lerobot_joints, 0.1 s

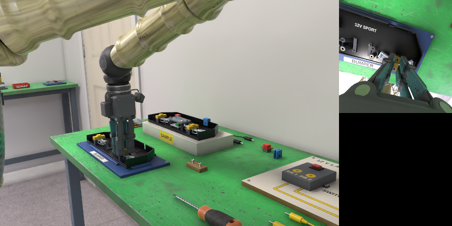R joints 109 32 63 135 90 67 99, 480 -29 53, 0 -1 -100, -1 -100 1, 13. Torso joints 591. Camera 107 -867 350, 52 83 -22, 84 -54 -4
{"j1.pos": 109.1, "j2.pos": 31.9, "j3.pos": 62.8, "j4.pos": 134.5, "j5.pos": 89.9, "j6.pos": 67.2, "j7.pos": 99.1, "grip.pos": 12, "t1.pos": 590.6}

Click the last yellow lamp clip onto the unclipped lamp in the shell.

{"j1.pos": 108.9, "j2.pos": 32.2, "j3.pos": 62.7, "j4.pos": 134.5, "j5.pos": 89.8, "j6.pos": 66.9, "j7.pos": 98.9, "grip.pos": 0, "t1.pos": 590.7}
